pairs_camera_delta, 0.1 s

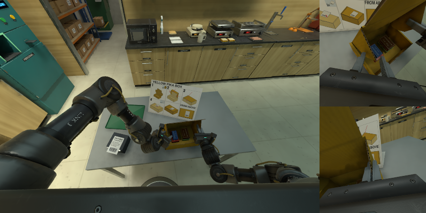R 268 139 739, -4 -63 78, 100 1 6, 2. L 51 187 704, 46 0 89, 77 50 -40, 42. Base. Camera 813, 0 -64 -77

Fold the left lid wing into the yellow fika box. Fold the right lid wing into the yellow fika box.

R: position x=+0 y=+17 z=+4 rotation rx=+8.5 ry=-0.3 rz=-0.4 grip=-2 | L: position x=-1 y=+17 z=+4 rotation rx=+2.2 ry=+6.5 rz=+3.9 grip=-1 | base forward=+0 left=+0 turn_left=+0.0
